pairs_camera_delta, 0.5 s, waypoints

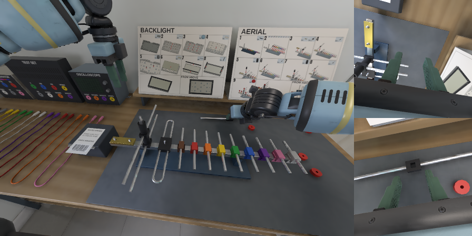R 271 -3 561, 2 19 98, 100 3 -2, 44. L -201 -132 419, 1 74 67, 11 -66 74, 40. Base. Camera 427, 0 -75 -67

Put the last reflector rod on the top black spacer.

R: position x=+2 y=+8 z=+39 rotation rx=+0.2 ry=+0.0 rz=+0.0 | L: position x=+0 y=+0 z=+0
